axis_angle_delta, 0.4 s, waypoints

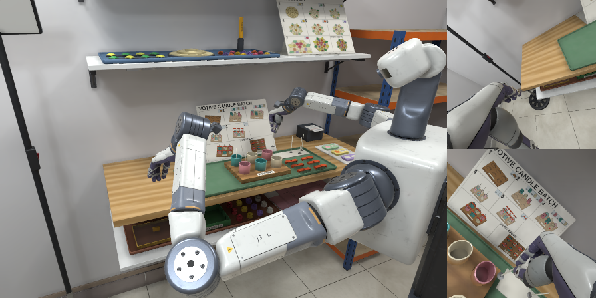R 697 -431 174, 7 -1 -100, 97 -24 7, 0, tips 15 37 124, 16 52 126, 7 43 71, -10 40 64, -21 39 57. L 539 316 236, 0 0 -100, -100 0 0, 96, tips 15 12 123, 21 -106 124, 4 -106 125, -12 -107 122, -28 -104 102. Base. Camera -95 791 675, 62 -68 -39, -73 -68 2

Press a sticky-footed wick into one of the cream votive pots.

right position: 3.5 11.1 -0.4; rotation: -0.15 0.26 0.96 1.1; thumb: 0.1 0.2 -0.1; index: 0.0 -0.3 -0.1; middle: 0.0 0.0 0.0; ring: 0.0 0.0 0.0; little: 0.0 0.0 0.0
left position: 0.0 0.0 0.0
base: 0.0 0.0 0.0
